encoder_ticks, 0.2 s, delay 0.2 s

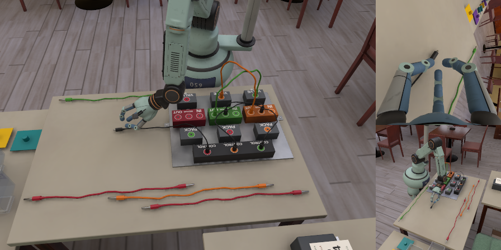R joints 14 36 126 83 -45 48, 353 -287 58, 2 -76 -65, -87 -34 36, 19, tips 0 -18 147, 15 9 147, -15 9 147. Torso joints 283. Base. Camera 1067 -35 884, -65 -1 -76, -3 100 1
2213,2458,3486,2995,1533,2597,19,0,-18,147,15,9,147,-15,9,147,283,0,0,2048

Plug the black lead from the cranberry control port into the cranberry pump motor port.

2222,2469,3532,2846,1524,2660,19,0,-18,146,15,9,146,-15,8,146,283,0,0,2048
